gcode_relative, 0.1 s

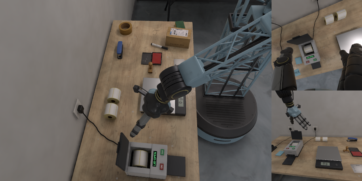R 589 -614 1111, -1 -37 -93, -92 36 -13, 152, tips 0 -93 176, 30 115 165, 0 90 178, -30 115 165. Camera 966 -556 1901, -53 -12 -84, -11 99 -7

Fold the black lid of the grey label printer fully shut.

G91 G1 X19.6 Y-8.9 Z-5.5 A-1.0 B1.3 C3.0 S152.3
